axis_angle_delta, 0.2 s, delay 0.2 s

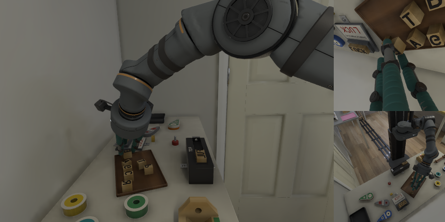R 734 -209 58, 39 -51 -76, -47 60 -64, 30. Base. Camera 459 311 320, 24 -94 -25, -97 -24 -4

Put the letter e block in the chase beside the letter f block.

position: -2.6 0.0 1.9; rotation: 0.12 0.10 0.99 17.4; gripper: 2.5
base: 0.0 0.0 0.0
